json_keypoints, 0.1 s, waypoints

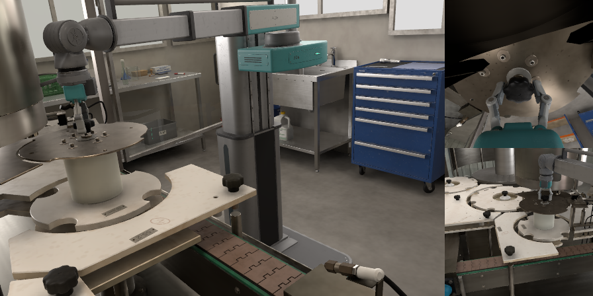R 284 -929 168, 1 1 -100, -85 53 0, 44. Camera 1140 -1210 371, -75 59 -32, 64 77 -8
{"arm": {"points": [283.6, -930.3, 287.8, 311.9, -946.4, 167.8, 257.1, -912.5, 167.7]}}

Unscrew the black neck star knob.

{"arm": {"points": [282.2, -929.7, 286.9, 310.6, -932.5, 167.2, 256.4, -925.6, 166.6]}}
